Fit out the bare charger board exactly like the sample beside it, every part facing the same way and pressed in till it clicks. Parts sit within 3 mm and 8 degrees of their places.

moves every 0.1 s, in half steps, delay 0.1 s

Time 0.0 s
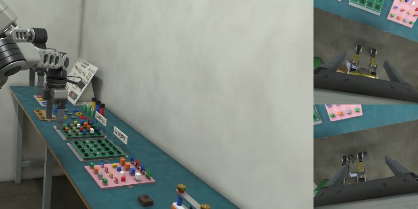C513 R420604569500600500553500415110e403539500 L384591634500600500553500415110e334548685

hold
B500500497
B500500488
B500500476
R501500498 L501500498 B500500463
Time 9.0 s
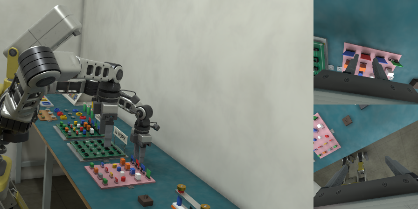C513 R468603542500600500526500403110e431539481 L497660644500600500548500412041e435588678

L500522500
L500514500
L500508500
hold
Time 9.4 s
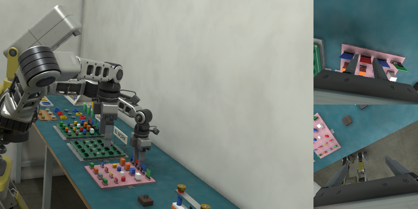C513 R468603542500600500526500403110e431539481 L497664644500600500548500412041e435591677

L500500500
L500498500500500500460
hold
L500500500
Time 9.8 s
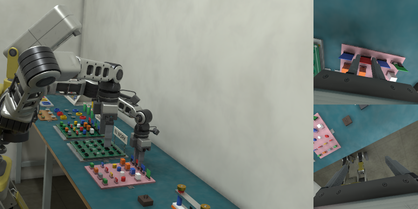C513 R468603542500600500526500403110e431539481 L497664644500600500548500412031e435591677

hold
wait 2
L500480500
L497454503
L488422520
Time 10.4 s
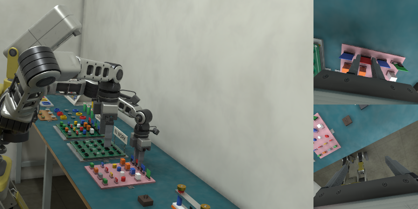C513 R468603542500600500526500403110e431539481 L497663644500600500548500412031e435590678

L476408543
L457418573
L440444595e430468574
L433470608e419478573
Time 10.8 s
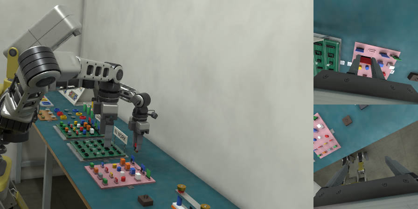C513 R468603542500600500526500403110e431539481 L492646653501600500548500412031e428582687

L431488614
L429498615
L431500616
L431500616
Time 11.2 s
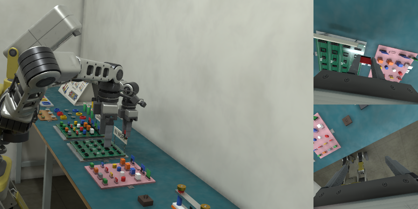C513 R468603542500600500526500403110e431540481 L477642677501600500548499412031e409580701

L431504614
L432516612
L435532607
L450554584e449514511
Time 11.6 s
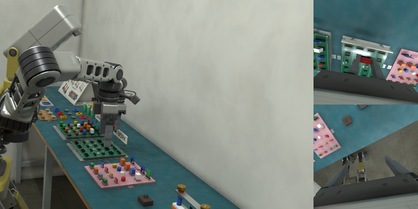C513 R468603542500600500526500403110e431540481 L462643701500600499548499412031e391582709

L466570557e476516506
L484562529e491514502
L493544510e500510500
L499520502
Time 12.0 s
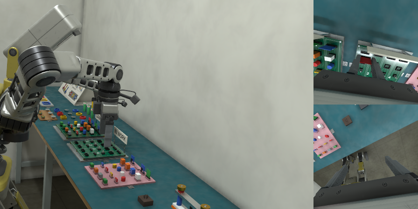C513 R468603542500600500526500403110e431539481 L454656714500600500548500412031e384586711

hold
hold
hold
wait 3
L501506498
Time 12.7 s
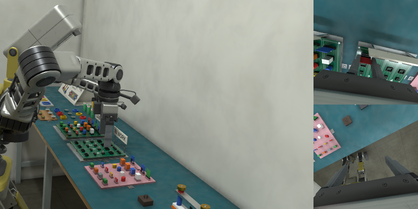C513 R468603542500600500526500403110e431539481 L454658714500600500548500412031e384586711

L502510501
L500512500
L498512499
L498516499
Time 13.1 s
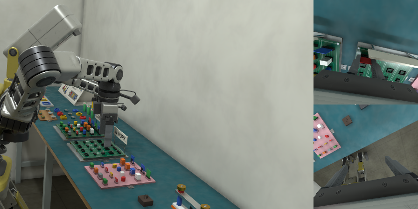C513 R468603542500600500526500403110e431539481 L454660714500600500548500412031e384587711

L498522501
L496528501499500502500
L496530501
L494528500
